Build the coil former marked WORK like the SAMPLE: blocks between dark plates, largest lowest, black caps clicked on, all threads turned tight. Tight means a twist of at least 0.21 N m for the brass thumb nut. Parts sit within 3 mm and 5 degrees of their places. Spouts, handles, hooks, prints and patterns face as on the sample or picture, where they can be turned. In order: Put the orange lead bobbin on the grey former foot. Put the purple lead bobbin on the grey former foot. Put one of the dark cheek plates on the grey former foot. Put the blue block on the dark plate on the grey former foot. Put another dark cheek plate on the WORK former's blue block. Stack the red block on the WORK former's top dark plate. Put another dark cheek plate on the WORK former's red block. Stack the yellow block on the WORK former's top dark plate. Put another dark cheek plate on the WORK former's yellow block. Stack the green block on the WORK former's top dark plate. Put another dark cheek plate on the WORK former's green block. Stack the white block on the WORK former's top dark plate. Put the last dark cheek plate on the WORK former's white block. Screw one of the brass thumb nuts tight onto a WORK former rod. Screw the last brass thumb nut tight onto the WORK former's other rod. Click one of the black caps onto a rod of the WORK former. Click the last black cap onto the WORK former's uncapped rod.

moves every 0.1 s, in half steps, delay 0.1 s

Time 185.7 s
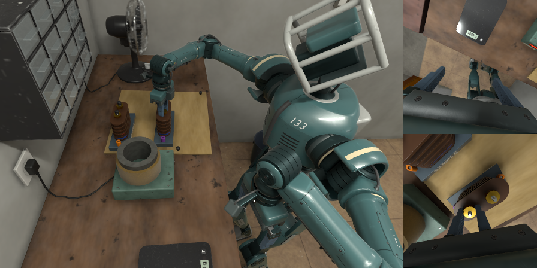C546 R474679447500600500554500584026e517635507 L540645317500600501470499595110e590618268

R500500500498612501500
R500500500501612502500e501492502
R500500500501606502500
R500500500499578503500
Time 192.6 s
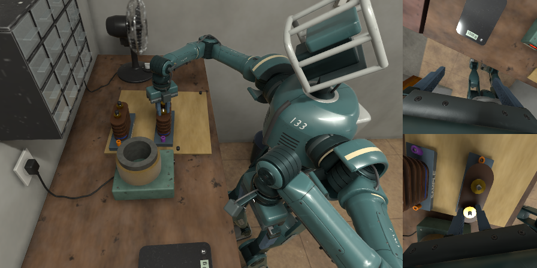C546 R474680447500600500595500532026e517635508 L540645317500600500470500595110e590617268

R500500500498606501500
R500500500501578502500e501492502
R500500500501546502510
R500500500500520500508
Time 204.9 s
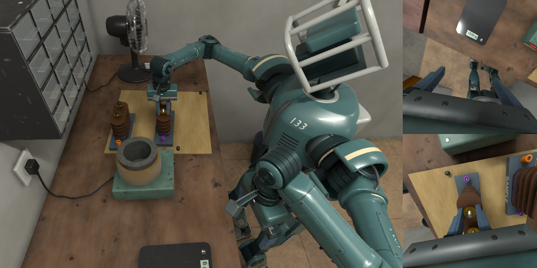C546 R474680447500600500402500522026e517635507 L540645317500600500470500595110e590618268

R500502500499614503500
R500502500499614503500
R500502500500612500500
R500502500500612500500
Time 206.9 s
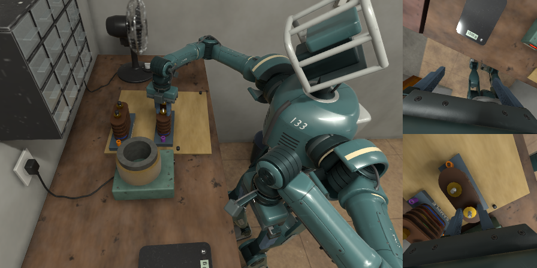C546 R474680447500600501596500472034e517636507 L540645317500600500470500595110e590617268

hold
R500500500500472500500
R500500500500442500500e500494500
R500500500500430500500
R500498500500434500500
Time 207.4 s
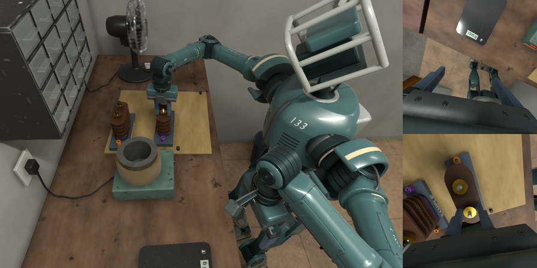C546 R474680447500600500599500512034e517635508 L540645317500600500470500596110e590617268

R500500500500458500500
hold
hold
R500500500500500500466
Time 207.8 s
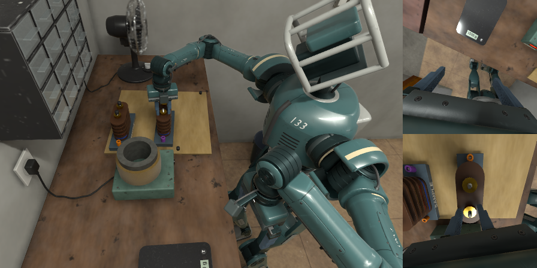C546 R474680447499600500597501524034e517635508 L540645317500600500470500595110e590617268

hold
hold
R500500500
R500500500500498500500
R500500500500480500500
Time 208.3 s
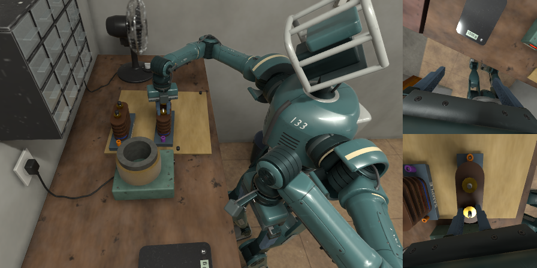C546 R474680447500600500597500524027e517635508 L540645317500600500470500595110e590617268

R500502500500464500500
R500502500500472500500
hold
hold
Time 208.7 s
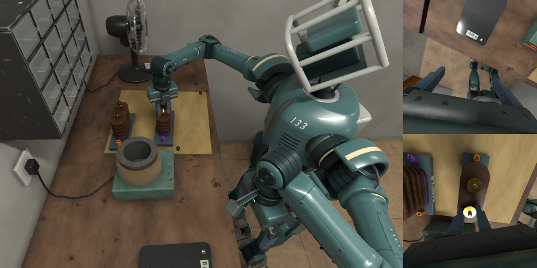C546 R474680447500600500591500540027e518635508 L540645317500600500470499595110e590617268

R500502500500530500500
R500502500500556500500
R500502500500544500500
hold
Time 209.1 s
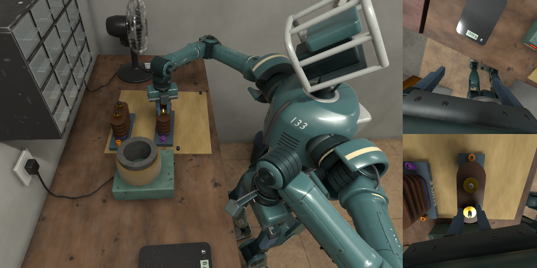C546 R474680447500600500598500518027e517636508 L540645317500600500470500595110e590617268

hold
hold
R500502500500502500514
hold
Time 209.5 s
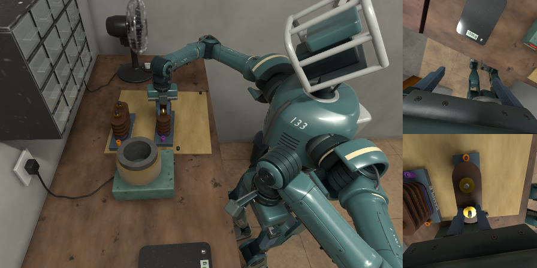C546 R474680447500600500599500515027e517636508 L540645317500600500470499595110e590617268

hold
hold
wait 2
R500498500500500500460
hold
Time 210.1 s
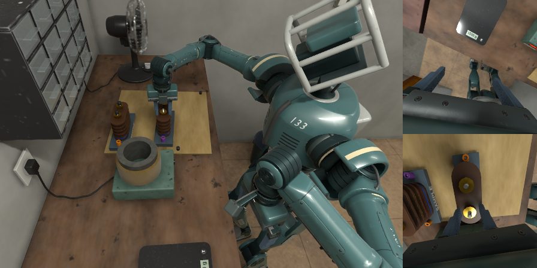C546 R474680447500600500599500514039e517636508 L540645317500600500470500595110e590617268

hold
hold
hold
hold
R500500500500514500500
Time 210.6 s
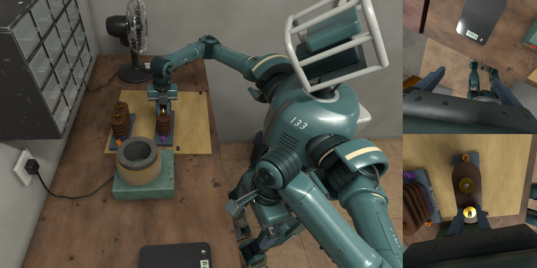C546 R474680447500600500599500514026e517636508 L540645317500600500470500595110e590617268

R500500500500540500500
R500500500500546500500
R500500500500528500500
hold
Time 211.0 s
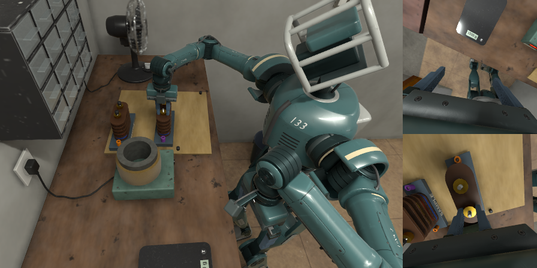C546 R474680447500600500600500492027e517636507 L540645317500600500470500595110e590617268

hold
R501500502500504500513
hold
hold
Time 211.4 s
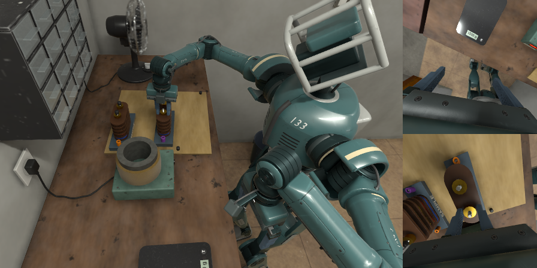C546 R474680447500600500600500490040e517636507 L540645317500600500470500595110e590617268

hold
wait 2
R500482500
R503462503500498500500
R512444523500496500500
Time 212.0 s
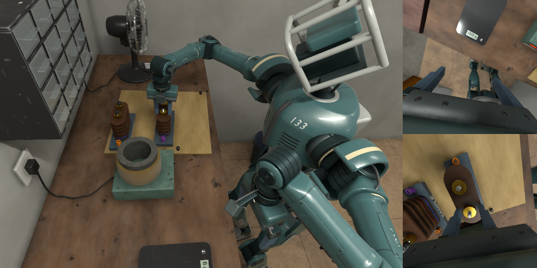C546 R474678447500600500599500490040e517635507 L540645317500600500470500595110e590617268

R524442547500496500489
R539468571500496500500
R548502587500496500500
R550522593499496498500
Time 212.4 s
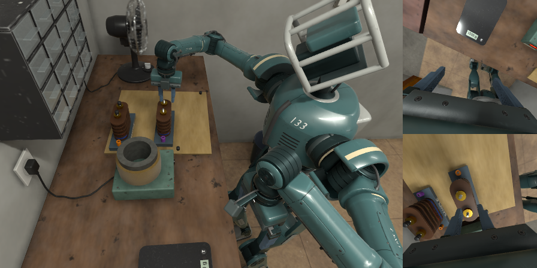C546 R480669459500600500600500493029e529632517 L540645317500600501470499595110e590617268

R550528593499496498500
R548528593500496500500
R548530592500496500500
R550532591e602488527
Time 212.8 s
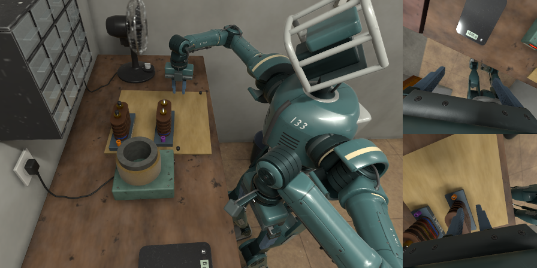C546 R492675482500600500600500496029e552629527 L540645317500600501470499595110e590617268

R550532591499496498500e599490517
R547536590e594490510
R545544588500496500500e588490504
R543554583
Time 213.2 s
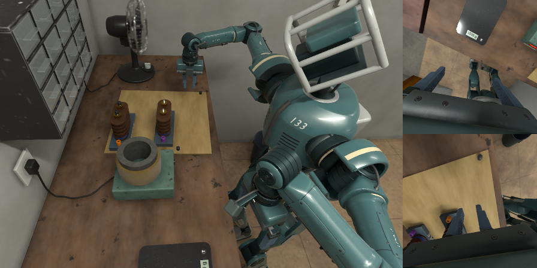C546 R501682499500600500600500499029e572627530 L540645317500600501470499595110e590617268

R541560577500498500500
R538566574500496500500
R536566568
R526552552500498500500
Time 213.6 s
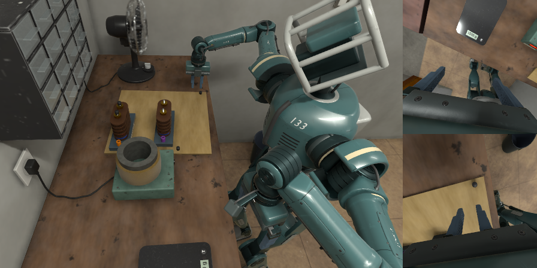C546 R510695516500600500600500501029e583624529 L540645317500600501470499595110e590617268

R518536534
R508518516
hold
R500500500
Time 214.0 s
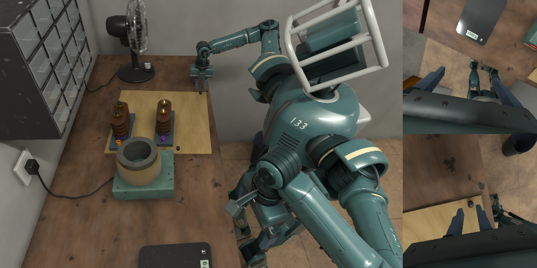C546 R513702522500600500600500502029e585624528 L540645317500600501470499595110e590617268

hold
hold
R503514501
R503526503e496506501
R503532501e494510502
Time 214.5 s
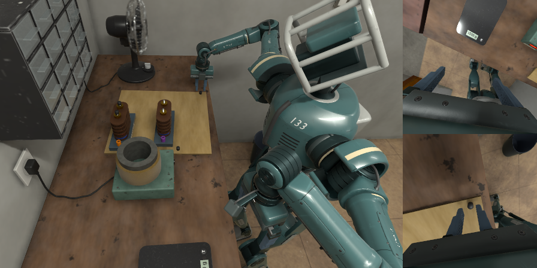C546 R514705523500600500600500502029e584624529 L540645317500600501470499595110e590617268

R500528500
R500518500
hold
hold
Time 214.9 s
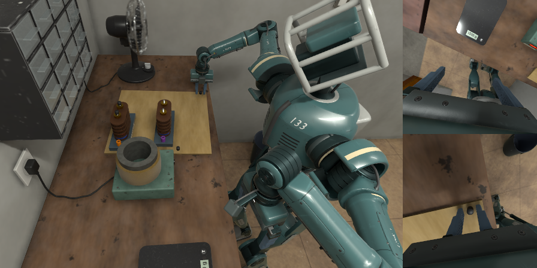C546 R514709523500600500600500502029e583625529 L540645317500600501470499595110e590617268

R500500500500500500471
hold
hold
hold
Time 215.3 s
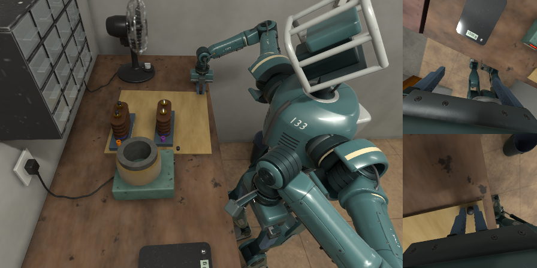C546 R514709523500600500600500502014e583625529 L540645317500600500470500595110e590617268

hold
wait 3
R499482496
R494462487
R480442467
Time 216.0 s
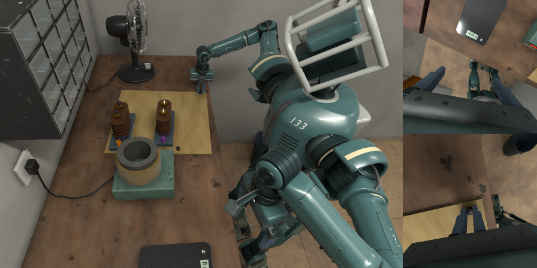C546 R513705522500600500600500502014e584625529 L540645317500600500470500595110e590617268

R468432448
R461428435500498500500e468510505
R457430428
R454436425
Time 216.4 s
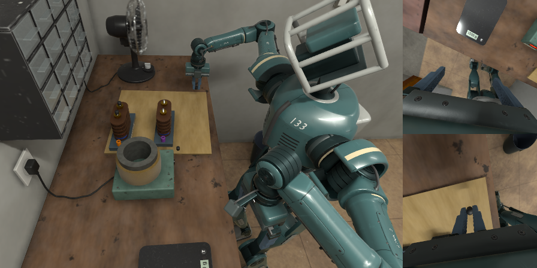C546 R504688506500600500600500503014e577626529 L540645317500600500470500595110e589618268

R450444420500500500500
R449452416
R448458414
R445462413500500500500
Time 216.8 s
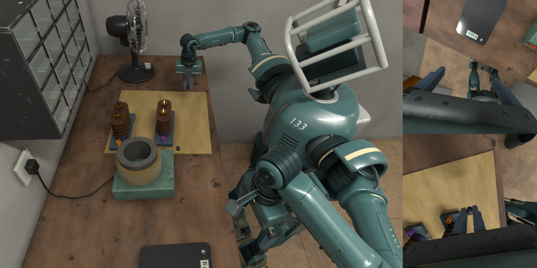C546 R494679490500600500600500503014e559629529 L540645317500600500470500595110e589618268

R445464411
R445466413
R445466413e397508457
R445468413501500502500e401502449
